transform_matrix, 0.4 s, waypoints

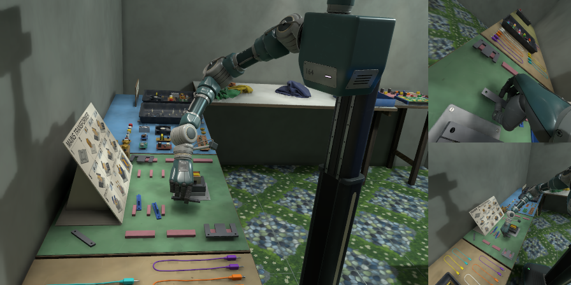R 431 -165 23, 1 0 -100, 40 92 1, 4, tips 18 33 107, 18 59 108, 6 44 65, -10 40 58, -21 40 52. Base. Camera 897 803 644, -47 -81 -35, -88 48 7
matrix: -0.915 0.403 0.010 0.431 0.403 0.915 0.001 -0.165 -0.009 0.005 -1.000 0.023; gripper: 0.004; thumb: 0.018 0.033 0.107; index: 0.018 0.059 0.108; middle: 0.006 0.044 0.065; ring: -0.010 0.040 0.058; little: -0.021 0.040 0.052
base: 0.000 0.000 0.000

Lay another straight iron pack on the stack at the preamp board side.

matrix: -0.915 0.403 0.006 0.408 0.403 0.915 0.007 -0.209 -0.003 0.009 -1.000 0.103; gripper: 0.000; thumb: 0.018 0.036 0.105; index: 0.019 0.055 0.105; middle: 0.006 0.045 0.063; ring: -0.010 0.041 0.057
